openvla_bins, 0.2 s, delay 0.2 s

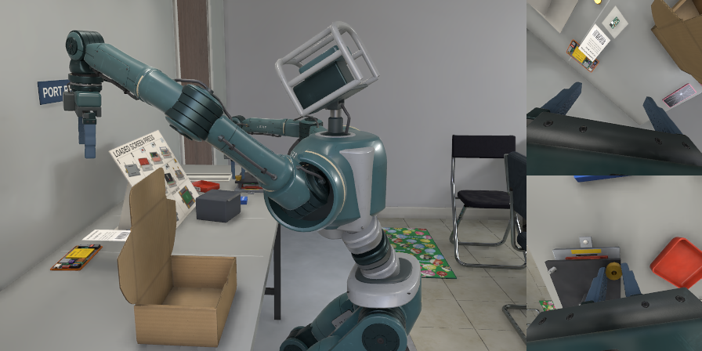R -99 1 1907, 1 97 24, -99 3 -10, 26. L -383 -65 1037, -10 95 29, 43 30 -85, 110. Base. Camera 504, -1 -97 -23

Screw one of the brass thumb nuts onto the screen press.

129 128 128 128 212 148 42 128 128 128 128 128 128 255 128 128 128
